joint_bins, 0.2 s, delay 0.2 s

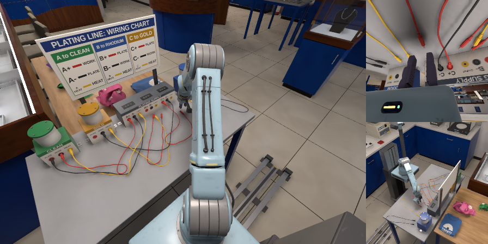R joints 42 47 9 93 -6 31 -38, 562 -339 79, 26 -3 -96, 14 99 0, 23. Torso joints 547. Base. Camera 1 132 715, 52 -45 -73, -65 -76 0

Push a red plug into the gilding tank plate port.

128 129 128 127 128 128 128 80 128 128 128 128
